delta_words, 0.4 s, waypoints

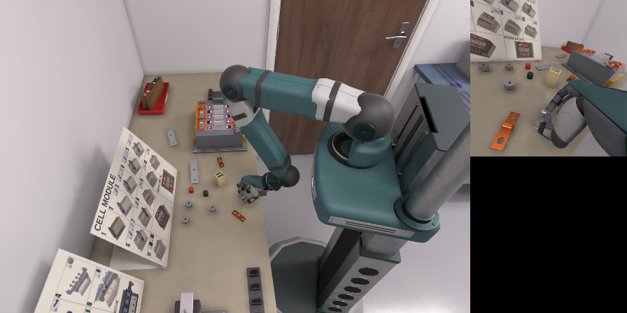R 22 928 625, -33 91 -24, -58 0 81, 0, tips 18 35 106, 19 56 108, 6 44 63. Base. Camera 936, -1 74 67, 100 1 0

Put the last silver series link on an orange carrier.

R left 9 up 78 away 139 cw 19 tipleft 1t501505498i501495498m500500500 B500500500
